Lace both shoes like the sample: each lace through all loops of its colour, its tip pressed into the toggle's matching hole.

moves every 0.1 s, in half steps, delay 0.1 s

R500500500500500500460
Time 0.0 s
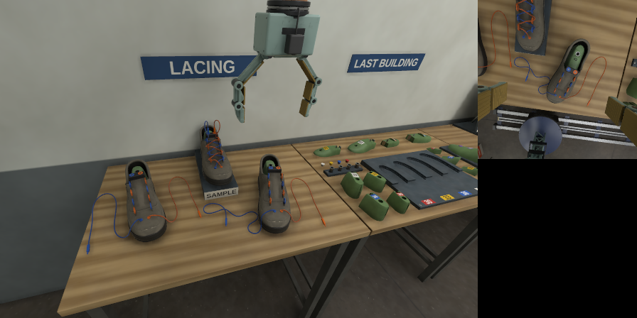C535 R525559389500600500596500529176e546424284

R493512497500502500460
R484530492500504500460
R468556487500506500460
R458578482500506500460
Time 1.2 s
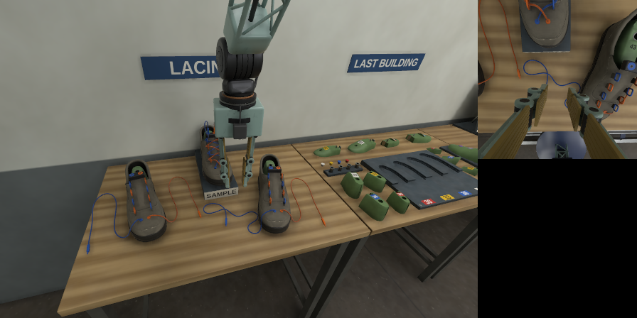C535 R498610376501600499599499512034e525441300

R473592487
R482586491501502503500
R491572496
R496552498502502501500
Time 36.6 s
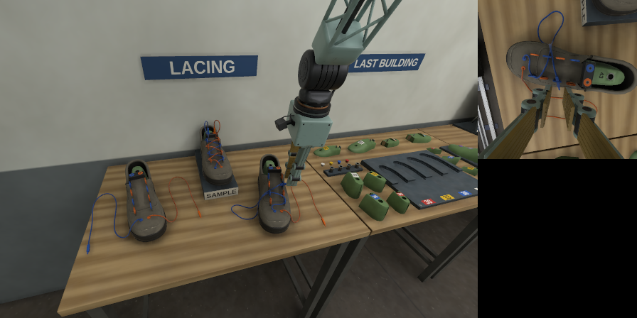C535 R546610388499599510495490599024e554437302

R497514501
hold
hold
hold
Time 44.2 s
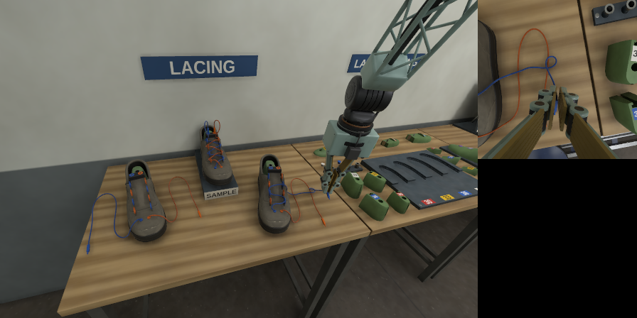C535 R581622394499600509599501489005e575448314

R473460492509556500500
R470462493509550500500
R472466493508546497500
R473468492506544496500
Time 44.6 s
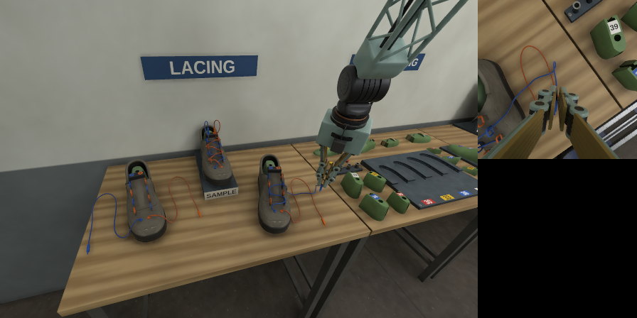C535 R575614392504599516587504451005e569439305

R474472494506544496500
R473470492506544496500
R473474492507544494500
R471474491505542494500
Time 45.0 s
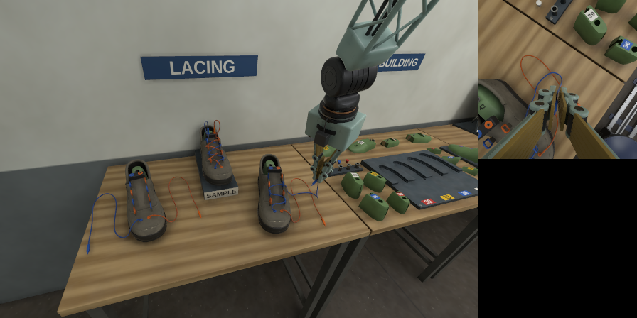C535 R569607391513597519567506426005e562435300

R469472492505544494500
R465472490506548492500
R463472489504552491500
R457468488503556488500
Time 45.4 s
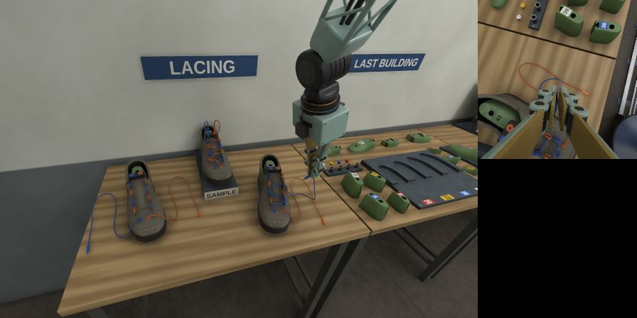C535 R563601388523596517538507408005e553432297

R452466488504562486500
R443474490502566486500
R438486495501566485500
R437510506499552488500
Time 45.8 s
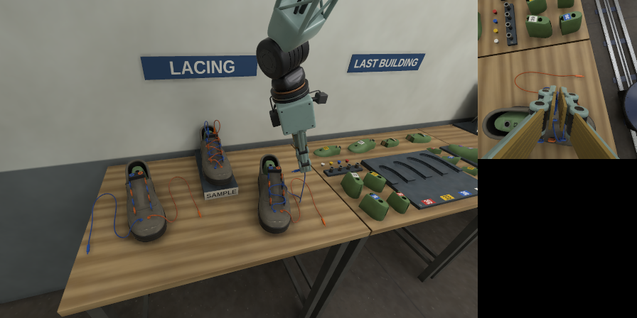C535 R550595386539592504489509401005e538436299

R443530513497538492500
R454538518500524496500
R462536515499518497500
R477520507
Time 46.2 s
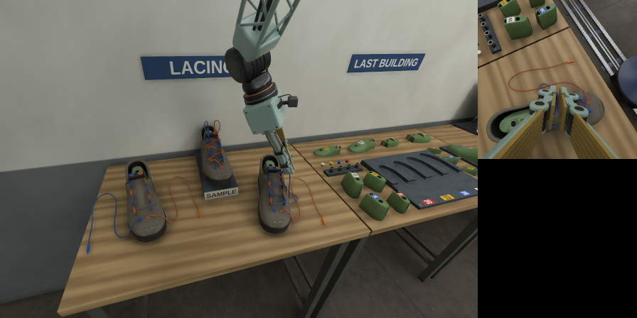C535 R541600388543590494469509405005e531445307

R491510505502502501500
hold
hold
R493508501
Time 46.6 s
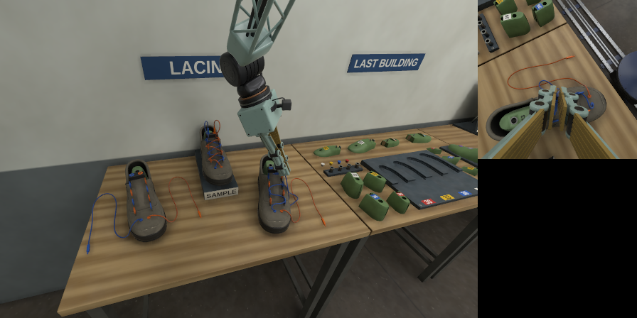C535 R539602389543590494467510406005e528449310

R486516502
R482518505502500501500
R481514507
R483512508502500505500
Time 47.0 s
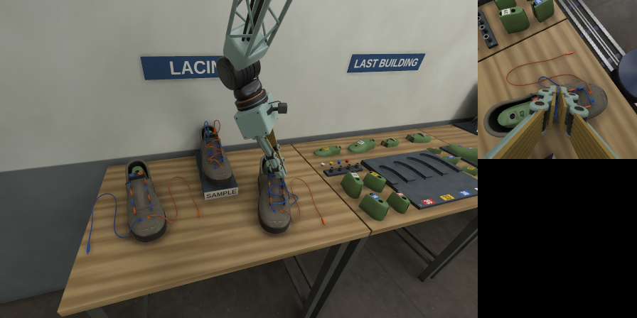C535 R536605390543590494467510406005e527450311

R483514508503500508500
R488510506505500513500
R492508503508500520500
R498506499510500525500
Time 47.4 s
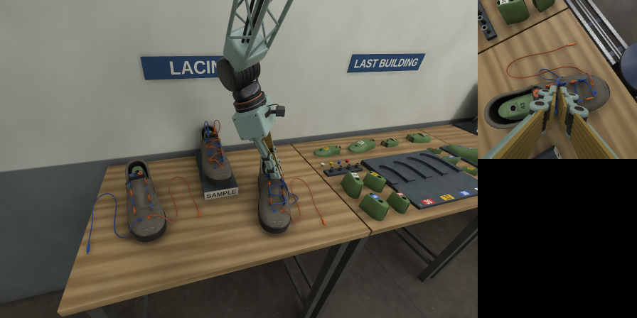C535 R532607391537593496466510406005e527451311

R501506498512500530500
R503504499511500532500
R504504500510500529500
R503502499507500519500
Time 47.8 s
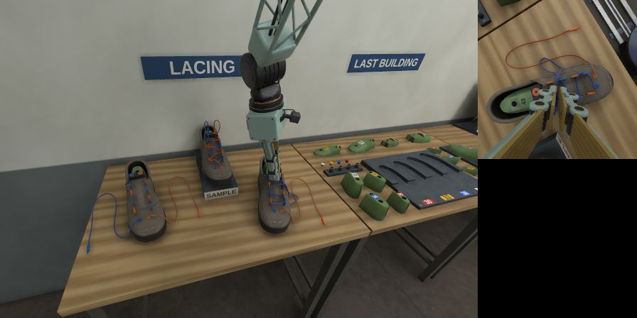C535 R533609391517598505464511407005e538442306

R500500500503500508510
R500500500499502502505
hold
hold
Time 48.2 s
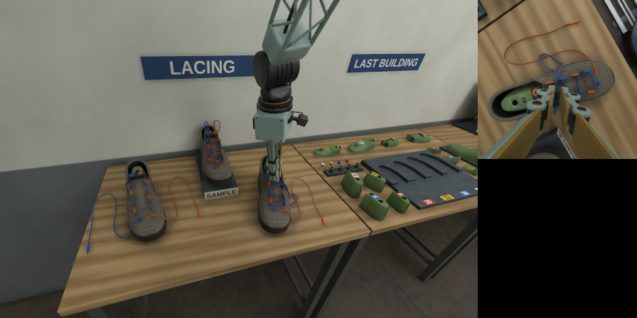C535 R533609391513599506463511408011e540441305

R500496500500496500500
R500480500501484503500
R498462499502472505513
R484464501503464508500
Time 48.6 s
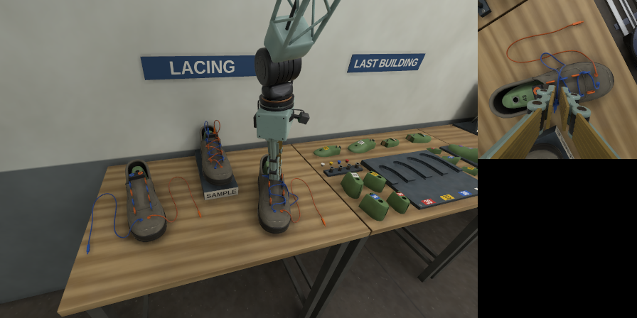C535 R533606391511599507470510405011e540440304

R465480508502462510500
R453496511500464509500
R451506510500468509500
R468520507499480506500
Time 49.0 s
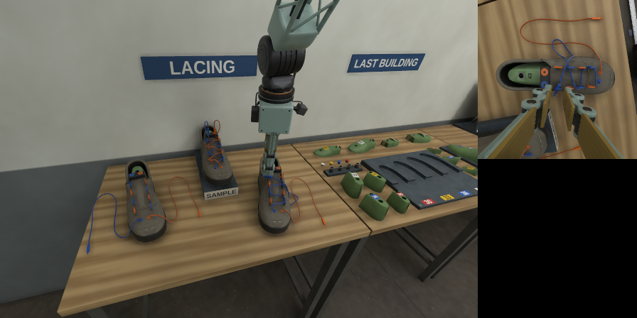C535 R525602393503599510496511401024e541437300

R489532504500492504500
R502534501
R504528500
R503516499
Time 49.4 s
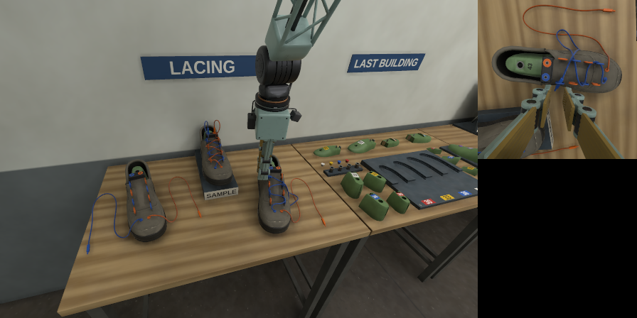C535 R523609393500599510502510401024e540440304

hold
hold
R500500500500498500500
hold
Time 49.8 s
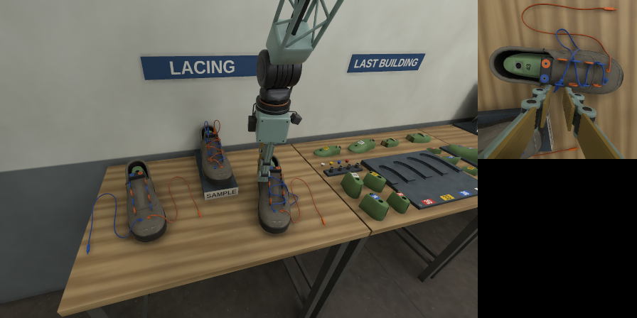C535 R523610393500599511502511401024e540441304

hold
R500500500500502500476
hold
R500500500500500500500
hold
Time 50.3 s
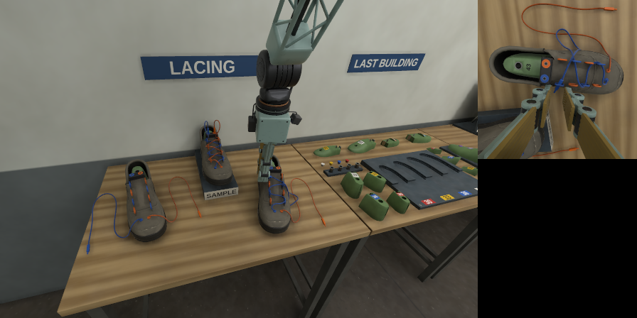C535 R523610393500599511502511401023e540441305

hold
hold
R496500500
R479498499
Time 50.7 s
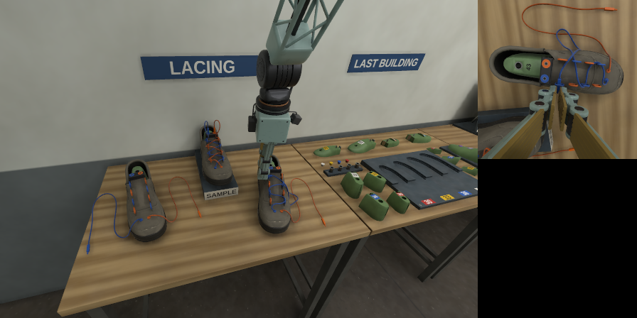C535 R523610393500599511502511401005e540441305

R459496498
R446492497500498500500
R443484495500494500500
R443464489497486501500
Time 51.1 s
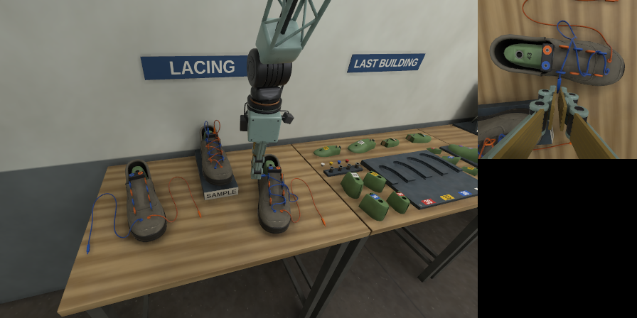C535 R514609393500599510503510401005e534441303

R441440479497478501500
R436414467495466502500
R428392457493458501500
R423378452492454498500
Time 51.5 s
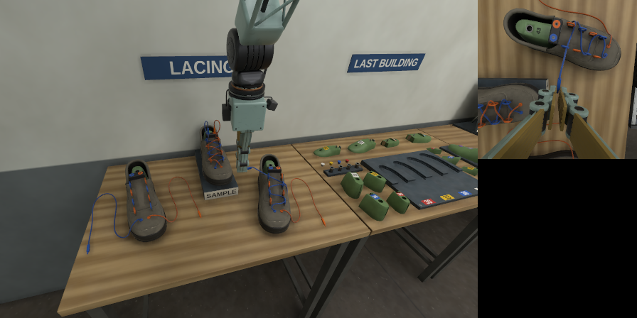C535 R503597388499600509519510402005e531435296

R420374453490452498500
R422376454490450498500
R426384456490452498500
R437400461492460498500
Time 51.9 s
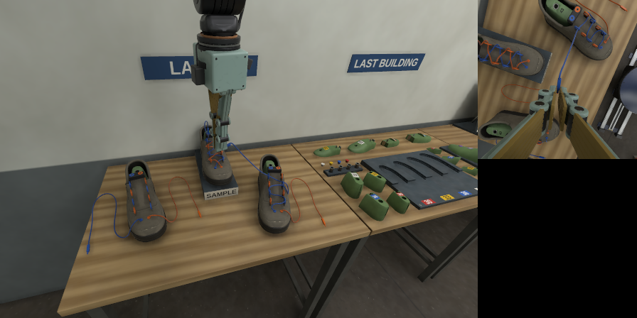C535 R487571378499600505551505414005e527426281

R450424470494468499500
R466466479494472499500
R479504483496474500500
R493550492497474501500
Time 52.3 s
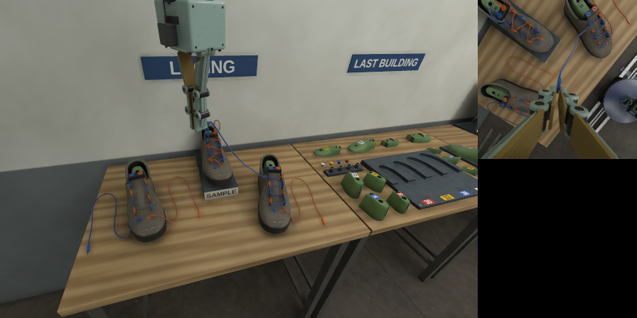C535 R476555371500600501572501431005e524422274

R503586493497472501500
R510622494499466502500
R511642490502460501500
R512650488502456501500
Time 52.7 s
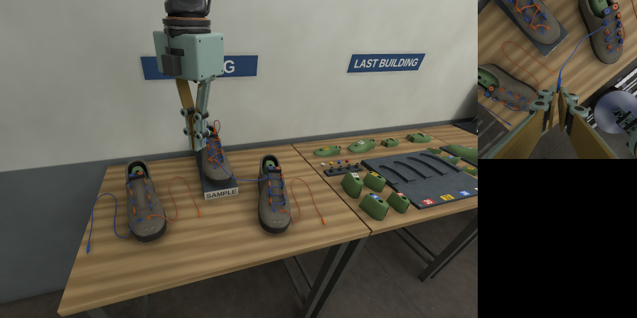C535 R475572369500600499585499448005e521427280

R512652488502456501500
R513654491502456501500
R512650488502456501500
R511634481504462502500
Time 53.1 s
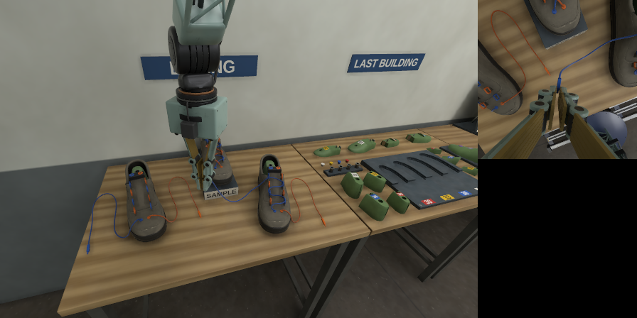C535 R478604367500600499598499478005e516437292

R508612473504470502500
R507582461502480501500
R505562452503488499500
R503544442501494498500
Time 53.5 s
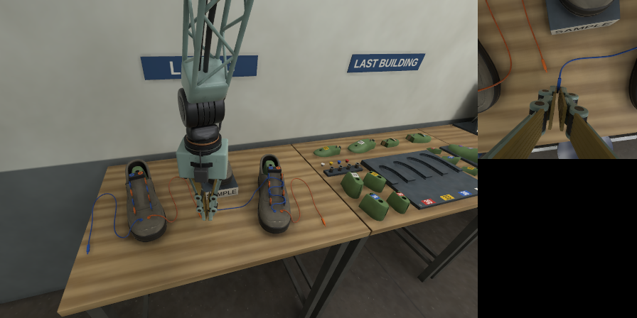C535 R480629362500600500600500501005e511448301

R502534439500498500500
R502526445
R501520456497500501510
R500510476497500501508
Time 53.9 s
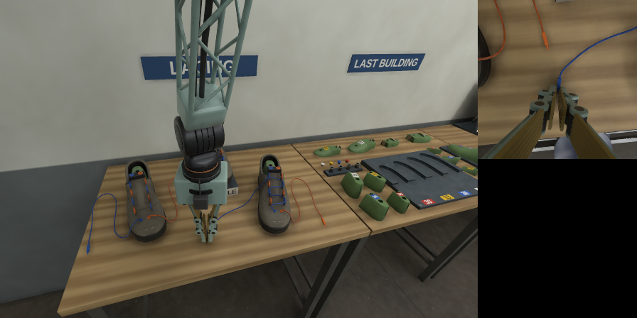C535 R481638348500600501600500504005e507448300

hold
R502498501498500499500
R501498503498500499520
R498490508
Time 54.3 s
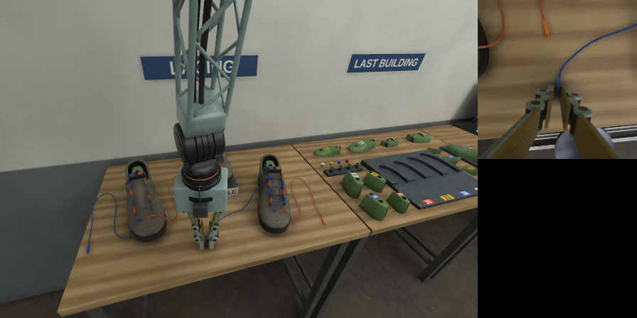C535 R481638346500600501600500504014e506448300

R499480517
R500482533
R499492548
R497500547
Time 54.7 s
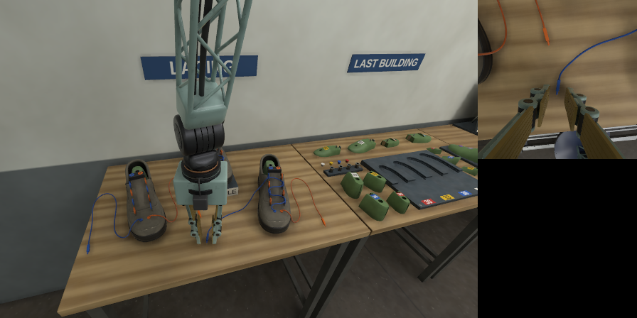C535 R481635351500600500600500504034e508448301

R497498534
R499498517
hold
hold
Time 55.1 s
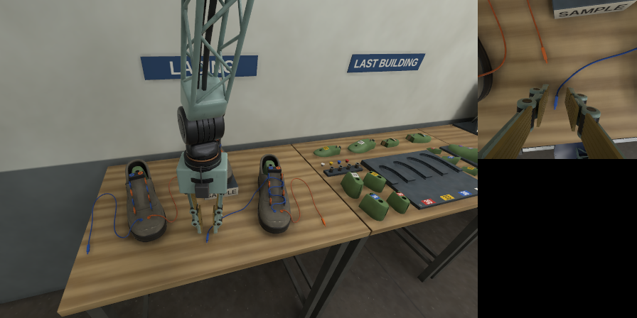C535 R480635358500600499600500504034e509450303

hold
R500510496500502500489
R502518492500504500500
R501522494
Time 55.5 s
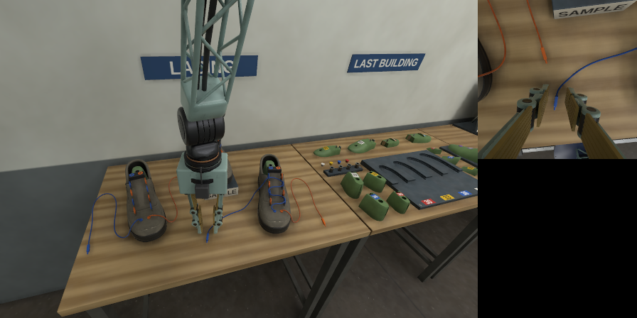C535 R480636357500600500600500504034e508450303

R500516496500500500471
hold
R500502500
hold
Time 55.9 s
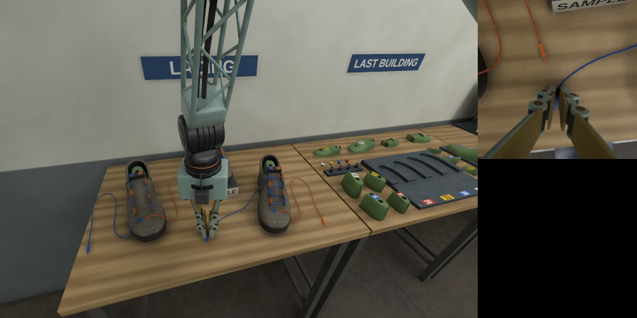C535 R481639356500600500600500503005e507452304

R501500503502500501500
R506484505504502502500
R515462511505504503500
R521440517514504507500
